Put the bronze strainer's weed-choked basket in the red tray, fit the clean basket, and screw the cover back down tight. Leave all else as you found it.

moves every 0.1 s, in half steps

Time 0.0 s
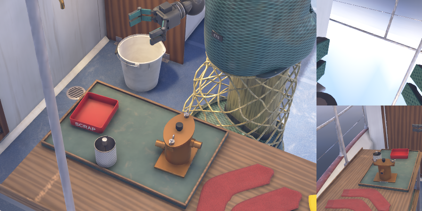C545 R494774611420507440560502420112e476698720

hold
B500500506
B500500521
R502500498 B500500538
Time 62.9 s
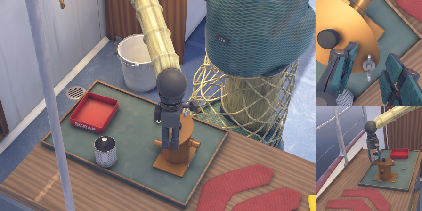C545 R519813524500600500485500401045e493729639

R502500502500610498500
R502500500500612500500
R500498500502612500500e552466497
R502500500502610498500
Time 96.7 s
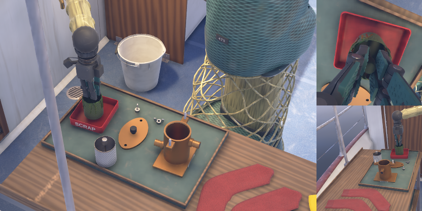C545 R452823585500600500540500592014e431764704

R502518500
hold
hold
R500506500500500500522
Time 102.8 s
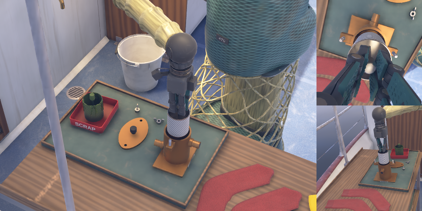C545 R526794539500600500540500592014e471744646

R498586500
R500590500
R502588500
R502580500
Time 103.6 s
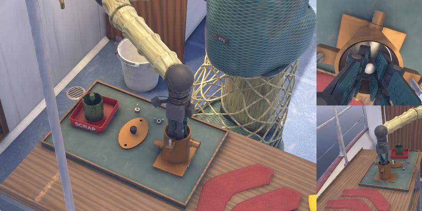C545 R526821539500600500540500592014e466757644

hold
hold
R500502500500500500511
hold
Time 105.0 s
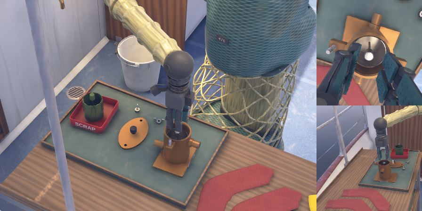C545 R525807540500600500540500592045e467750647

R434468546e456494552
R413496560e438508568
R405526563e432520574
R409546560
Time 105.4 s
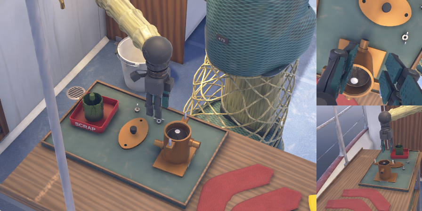C545 R510804549500600499540501592045e455751661

R421566555
R430582546
R445596537
R462600525
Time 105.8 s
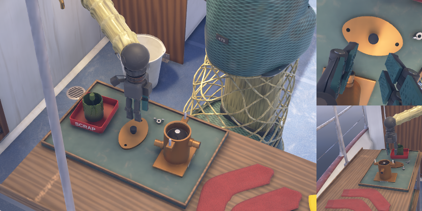C545 R492822561500600499540500592045e443760673

R479586514
R490562505
R500532502500498502500
hold
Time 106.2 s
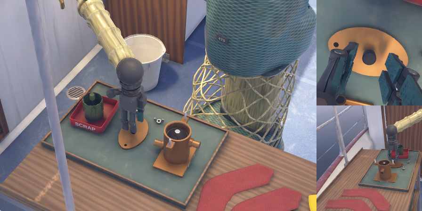C545 R489837563500600500539500592045e441766674

hold
R500500500
hold
hold
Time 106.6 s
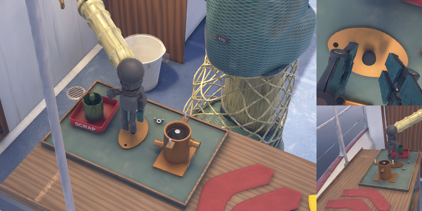C545 R489837563500600500539500592045e441766674

R502528500e496522496
R502554498
R500550498
R500520498
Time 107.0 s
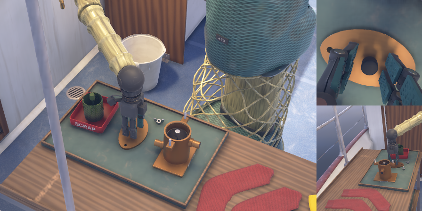C545 R488845563500600500539500592045e440770673

hold
hold
R500500500500502500460
R500500500500502500460
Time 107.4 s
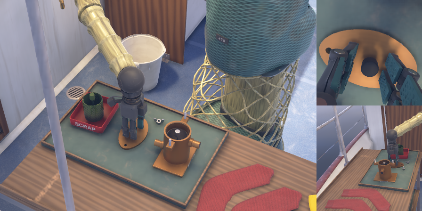C545 R489845563500600500539500592045e440771673

R500498500500500500460
R500500500500500500469
R500500500
hold
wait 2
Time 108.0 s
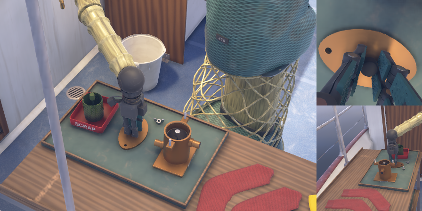C545 R489845563500600500540500592021e440771673

R500474500
R500444500
R502406500
R504378500
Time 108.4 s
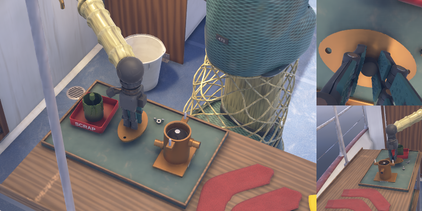C545 R488835563500600500540500592021e441765674

R506368497
R512368495
R523374486e527450488
R540384474500500500500e536454471
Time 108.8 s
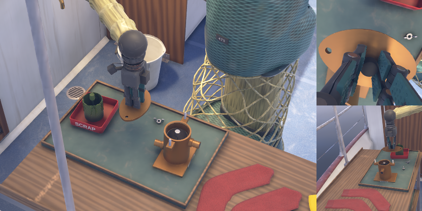C545 R491808562500600500540500592021e445753674

R562412456
R583442442
R595478435
R595504435
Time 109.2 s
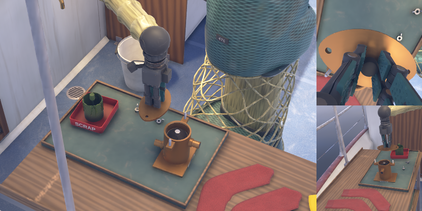C545 R510796549500600501540500592021e457746660

R570528452
R542538472
R515524491
R504506500
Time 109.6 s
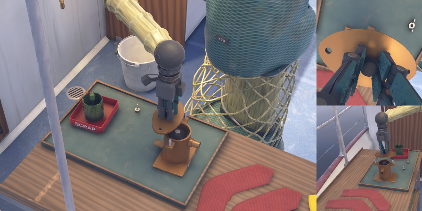C545 R518802543500600500540500592021e464748651

hold
hold
R519500488500502500500
R538506479
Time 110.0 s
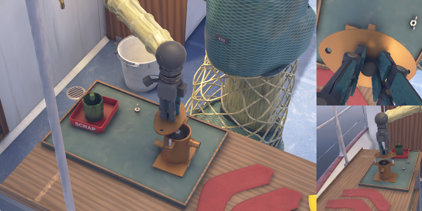C545 R519803542500600500541500591021e464748650

R542512476
R531516483
R513520493
R504524500
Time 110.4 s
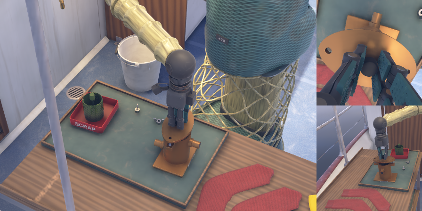C545 R526808539500600500541500591021e468750645

R502528500
R500526500
R500516502
hold
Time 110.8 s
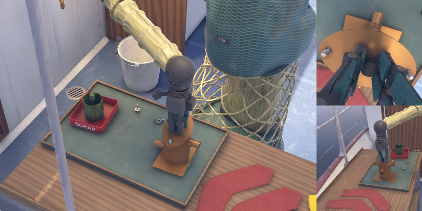C545 R526813539500600500541500591021e467752645

hold
hold
R502504500500500500524
hold
R500502500
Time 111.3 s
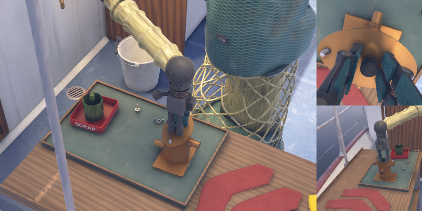C545 R526813539500600500541500591044e467753645

hold
hold
hold
R502472500
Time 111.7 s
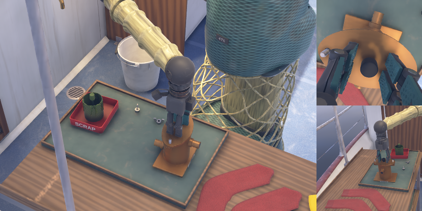C545 R526813539500600500541500591045e467753645

R500446504500496500500
R494436521500474500500
R484446544500448500500
R470474573500426500500
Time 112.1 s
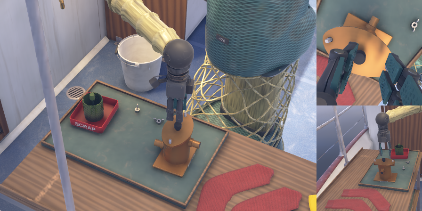C545 R524801545500600500515500599045e465749649

R461508598500414500500
R459540604500408500500e418552576
R462562598500406500500
R469586583502406502500
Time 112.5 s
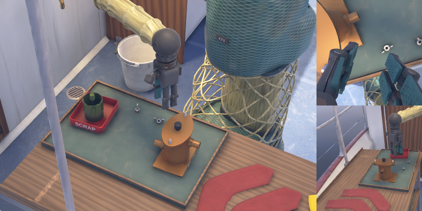C545 R515810566500600499448501585045e449758665

R474598569502406502500
R481608552502406500500
R485610535502410500500
R492592519500430500500
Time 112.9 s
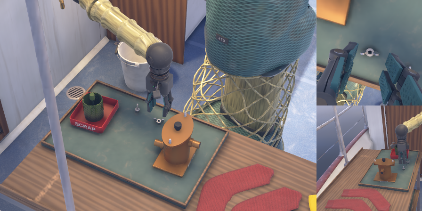C545 R511833577500600500406500534045e439773674

R499564508500450500500e490544503
R502532504500474500500e496528498
hold
R500500500
R500500500500500500500
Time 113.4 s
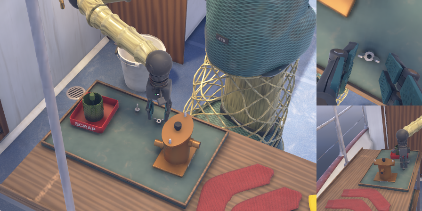C545 R511839577500600500402500518045e438780674

hold
hold
R502528498
R502554498500502502500
R500546498
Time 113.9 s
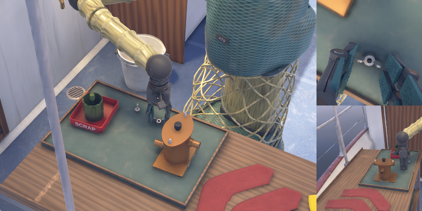C545 R511843577500600500402500518045e438782673

R500518500
hold
hold
R500500498500500500460
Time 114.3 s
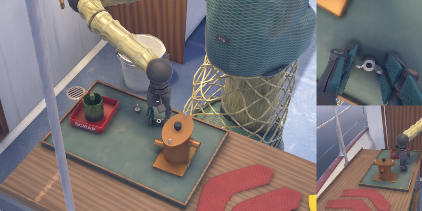C545 R511848577500600500402500518045e438783673

R502498500500500500460
R502498500500500500460
R500500500500500500478
hold
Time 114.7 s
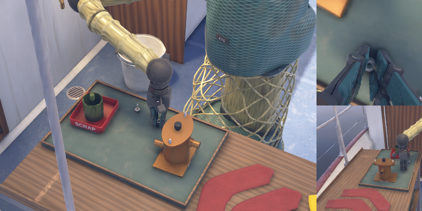C545 R511847577500600500402500518013e438783673

R500500500
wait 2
R500474500
R500446500500498500500
R504416498500488500500e504468502
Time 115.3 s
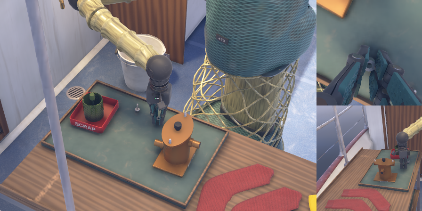C545 R511844577500600500402500518013e438780674

R506400495500476500500
R509392489500470500500
R517392482500470500500
R524396474500470500500
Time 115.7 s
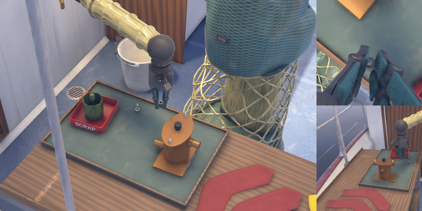C545 R513819575500600500400500498013e441770672

R531402463500470500500
R542414448500470500500e545466442
R551430437500470500500
R560458424500470500500
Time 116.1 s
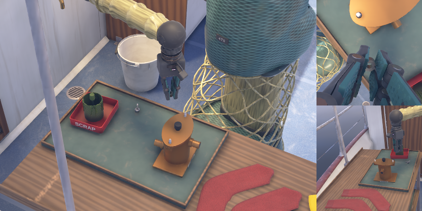C545 R520802566500600500402500478013e450762660

R563486422500470500500
R551514437498476502500
R534530457498482500500
R514524481498490500500
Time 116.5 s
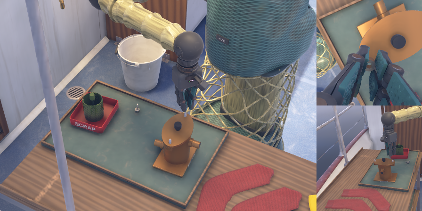C545 R533801551500600501409500458013e461762647

R504512496
hold
hold
R499518510
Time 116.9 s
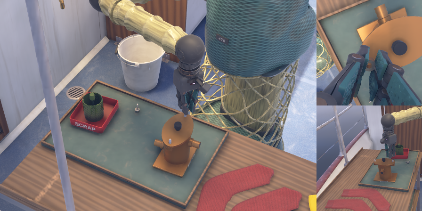C545 R533802550500600500410500456013e461763646

R498534520
R497534516
R499526506
R502526500
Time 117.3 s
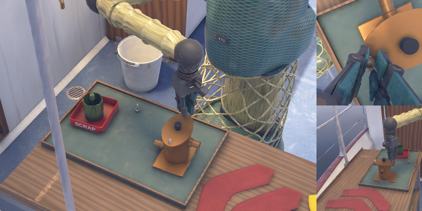C545 R533809553500600500410500456013e459766648

R502526500
R500516500
hold
hold
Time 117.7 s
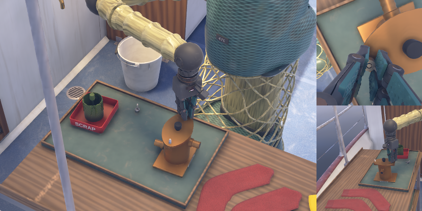C545 R533812553500600500410500456013e458767648

R500506500500544500500
R500506500500588500500e500488504
R500506500502606500500
R500506500502608498500
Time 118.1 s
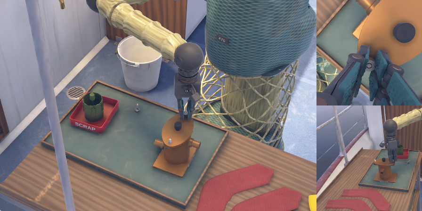C545 R533812553500600500400500506013e459764648

R500506500500608500500
R500506500502606500500
R500506500502608500500
R500506500502608500500
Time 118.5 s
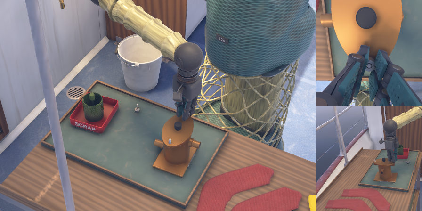C545 R533812553500600500435500576013e460757650

R502506500502606500500e507476505
R502506500502606500500
R502504500502608500500
R502504500500608500500
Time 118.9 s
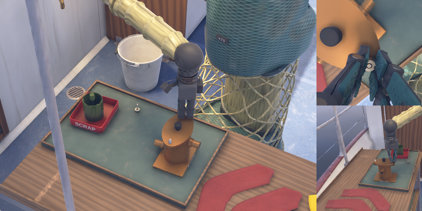C545 R533812553500600500509500600013e462751651

R502504500500606498500
R502504500502606498500
R502504500502606500500
R502504500502606500500
